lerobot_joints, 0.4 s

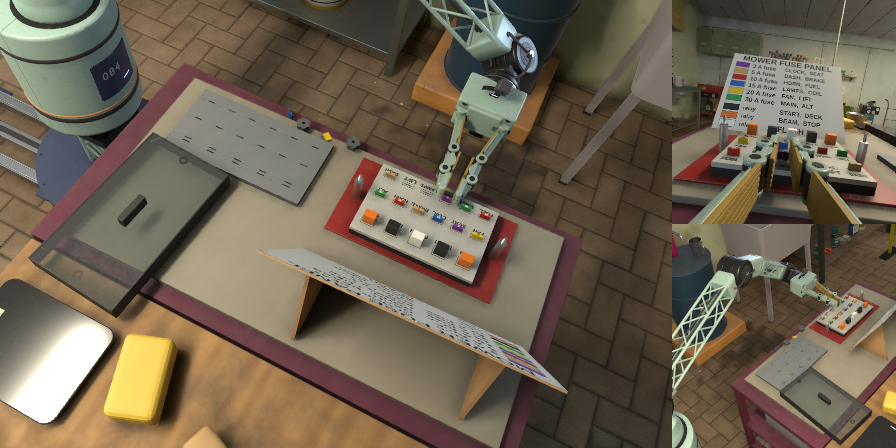R joints -15 71 58 -77 98 -49, 1021 -67 929, 1 -100 -10, -100 -1 -1, 17. Torso joints 27. Base. Camera 1022 -716 1800, -16 47 -87, 89 44 8
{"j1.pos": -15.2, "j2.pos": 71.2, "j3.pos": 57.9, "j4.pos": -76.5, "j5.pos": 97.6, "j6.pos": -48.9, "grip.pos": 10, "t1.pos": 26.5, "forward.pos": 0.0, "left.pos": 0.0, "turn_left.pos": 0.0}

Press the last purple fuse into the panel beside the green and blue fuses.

{"j1.pos": -15.1, "j2.pos": 71.9, "j3.pos": 57.6, "j4.pos": -76.1, "j5.pos": 97.1, "j6.pos": -48.7, "grip.pos": 0, "t1.pos": 25.9, "forward.pos": 0.1, "left.pos": 0.0, "turn_left.pos": 0.0}
